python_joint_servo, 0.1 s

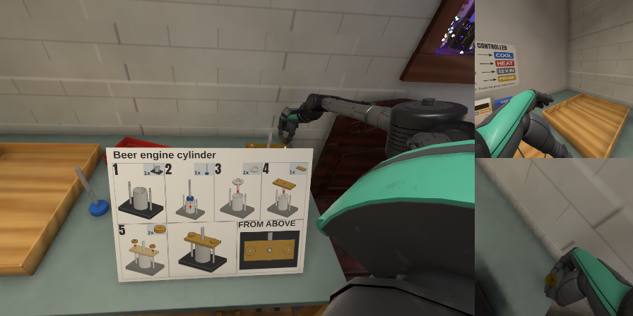R joints 65 75 -79 50 105 -35 -14, 496 -674 58, -2 1 -100, 95 -31 -2, 11, tips 16 29 124, 16 65 125, 7 45 63, -10 42 56, -22 42 51. L joints -9 10 12 137 20 -50 36, 485 249 204, 61 -41 -67, -78 -48 -41, 96, tips 15 12 123, 21 -106 124, 4 -106 125, -13 -107 122, -28 -104 102. Torso joints 273. Base. Head -41 37. Camera 107 -58 555, 54 -53 -66, -65 -75 6
right.servo_j([1.127, 1.301, -1.384, 0.875, 1.836, -0.614, -0.243])
right.gripper.move(0.011)
right.move_thumb(0.016, 0.029, 0.124)
right.move_index(0.016, 0.065, 0.125)
right.move_middle(0.007, 0.045, 0.063)
right.move_ring(-0.010, 0.042, 0.056)
right.move_little(-0.022, 0.042, 0.051)
left.servo_j([-0.163, 0.172, 0.213, 2.386, 0.344, -0.874, 0.623])
left.gripper.move(0.096)
left.move_thumb(0.015, 0.012, 0.123)
left.move_index(0.021, -0.106, 0.124)
left.move_middle(0.004, -0.106, 0.125)
left.move_ring(-0.013, -0.107, 0.122)
left.move_little(-0.028, -0.104, 0.102)
torso.move(0.273)
base.move(0.000, 0.000, 0.000)
head.move(-0.717, 0.644)

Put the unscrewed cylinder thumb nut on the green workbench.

right.servo_j([1.065, 1.235, -1.365, 0.782, 1.898, -0.567, -0.315])
right.gripper.move(0.000)
right.move_thumb(0.016, 0.041, 0.121)
right.move_index(0.017, 0.053, 0.122)
right.move_ring(-0.010, 0.042, 0.057)
right.move_little(-0.021, 0.042, 0.051)
left.servo_j([-0.164, 0.172, 0.214, 2.386, 0.345, -0.873, 0.623])
